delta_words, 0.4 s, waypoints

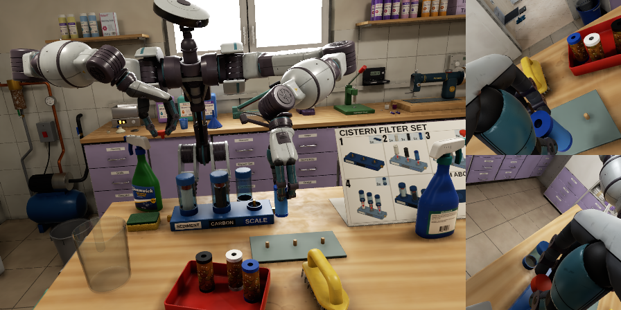R -244 229 1023, 9 100 -3, 93 -7 37, 21, tips 21 35 154, 30 78 154, 5 74 155. L 108 375 822, -1 100 -1, -14 1 99, 27, tips 21 -33 153, 30 -83 154, 5 -78 154. Base. Camera 522, -2 31 95, 100 7 0

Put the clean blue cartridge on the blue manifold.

R down 1 tipaway 0 close 15t501508498i499494498m500499500 L left 52 up 26 away 93 tipaway 1 ccw 6 close 15t502482495i500513497m501505498 B500500500
